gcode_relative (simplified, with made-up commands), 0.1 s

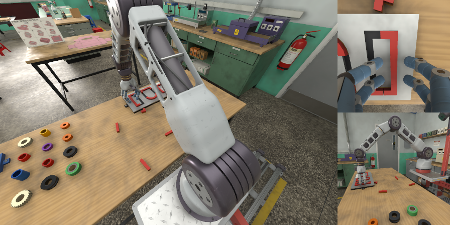R 916 -21 45, 0 1 -100, -4 100 1, 35, tips 18 -25 147, 18 25 147, -18 25 147, -18 -25 147. Base. Head -36 47. Camera 270 143 574, 55 -40 -74, -59 -81 0

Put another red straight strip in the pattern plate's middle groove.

G91 G1 X-4.7 Y5.2 Z5.0 A0.0 B0.0 C-0.5 S35.3
